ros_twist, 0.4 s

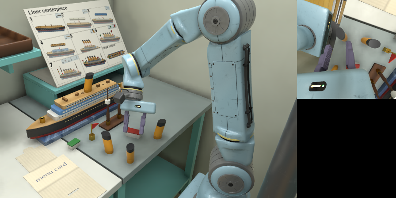R 359 93 104, -28 48 -83, 87 50 0, 37. Camera -53 577 571, 50 -71 -49, -79 -61 6

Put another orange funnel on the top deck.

twist: {linear: {x: -0.008, y: 0.002, z: -0.015}, angular: {x: 0.01, y: 0.00, z: 0.03}}
gripper: {position: 0.037}
